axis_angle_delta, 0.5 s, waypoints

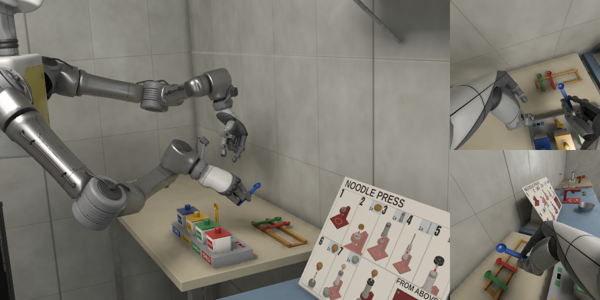R 708 -110 126, 57 39 -72, 54 -84 -3, 0, tips 17 38 134, 17 61 135, 7 49 67, -11 46 60. L 681 14 228, -32 -43 -84, -72 -47 52, 16, tips 15 -28 134, 17 -73 135, 6 -47 80, -11 -43 71. Base. Camera 543 -1687 612, 7 98 -21, 99 -8 -6

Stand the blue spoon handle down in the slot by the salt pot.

right position: -3.8 1.6 3.4; rotation: 0.47 -0.78 0.42 14.8; gripper: 0.0; thumb: 0.1 1.2 -0.5; index: 0.2 -1.3 -0.5; middle: 0.0 0.0 0.0; ring: 0.0 0.0 0.0
left position: 3.4 -6.2 -2.2; rotation: -0.52 0.78 0.34 17.1; gripper: 1.6; thumb: 0.0 0.1 0.0; index: 0.0 0.0 0.0; middle: 0.0 0.0 0.0; ring: 0.0 0.0 0.0
base: 0.0 0.0 0.0
